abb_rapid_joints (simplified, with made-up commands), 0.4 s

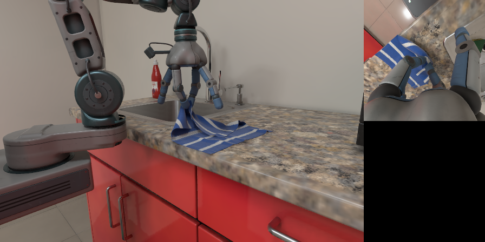R joints 27 4 -21 125 1 76 -43, 399 -195 998, 0 0 -100, 98 19 0, 0, tips 0 -7 159, 97 0 156, 0 11 160, -98 0 156. Torso joints 524. Camera -50 -664 1096, 65 72 -23, 74 -68 -3
MoveAbsJ [27.0,4.4,-21.2,125.2,1.0,76.0,-43.2], v10, fine, tool0;
g_MoveTo 0.0;
Set_thumb [0.0,-7.2,159.4];
Set_index [96.8,0.0,156.3];
Set_middle [0.0,11.5,159.7];
Set_ring [-97.6,0.0,155.8];
Set_torso [524.4];

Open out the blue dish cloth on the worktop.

MoveAbsJ [21.1,4.3,-25.0,136.6,0.0,68.6,-36.3], v200, fine, tool0;
Set_thumb [0.0,12.0,148.1];
Set_index [96.7,0.0,156.3];
Set_middle [0.0,-17.3,141.7];
Set_ring [-97.3,0.0,156.0];
